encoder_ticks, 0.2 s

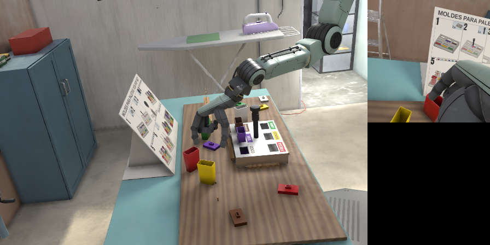R joints -56 23 68 -25 -57 72, 502 544 146, 0 36 -93, 100 -2 -1, 50, tips 20 9 148, 20 103 150, 8 52 89, -13 48 80. Torso joints 827. Base. Camera 102 1487 724, 41 -80 -44, -91 -40 -12
1408,2312,2824,1768,1399,2866,50,20,9,148,20,103,150,8,52,89,-13,48,80,827,0,0,2048

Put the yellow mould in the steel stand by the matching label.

1388,2353,2715,1716,1462,2971,50,19,9,148,20,103,150,8,52,89,-13,48,80,827,0,0,2048
